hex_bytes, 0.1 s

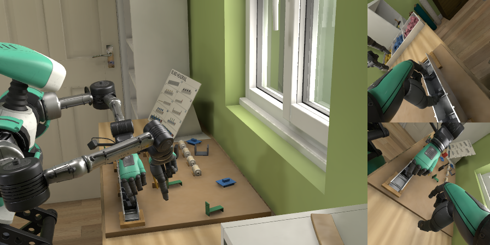R -78 546 1140, 16 99 3, -18 0 98, 44, tips 15 6 125, 15 87 125, 6 44 74, -10 40 66, -21 39 60. L -184 630 1263, 13 99 6, -18 -4 98, 34, tips 15 -12 124, 15 -78 125, 6 -45 63, -10 -43 56, -22 -41 51. Base. Camera 686, -1 30 96, 100 4 0

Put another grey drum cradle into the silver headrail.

8008008008008008008A58008008008008008008008008008008008008008008008028058188268177FCCEE800800800800800800800800800800800800800800800800800800
